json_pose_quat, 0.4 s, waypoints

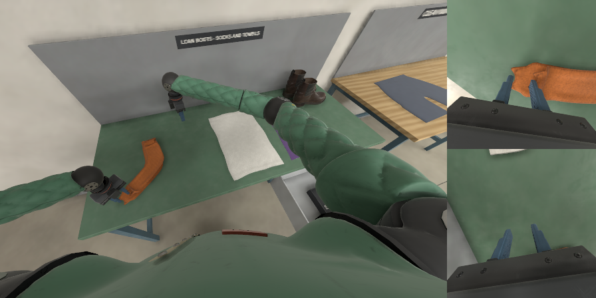R 820 141 321, 0 0 -100, -96 -29 0, 40. L 422 425 225, 3 -3 -100, 76 -65 4, 34. Base. Head -8 54. Camera 135 -4 916, 58 -9 -81, -14 -99 1
{"right": {"position": [0.820, 0.141, 0.321], "rotation": [0.001, 0.804, -0.595, 0.000], "gripper": 0.040}, "left": {"position": [0.422, 0.425, 0.225], "rotation": [0.019, 0.908, 0.419, 0.005], "gripper": 0.034}, "base": [0.000, 0.000, 0.000], "head": [-0.140, 0.942]}

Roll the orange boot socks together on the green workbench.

{"left": {"position": [0.424, 0.424, 0.212], "rotation": [0.021, 0.908, 0.419, 0.008]}}
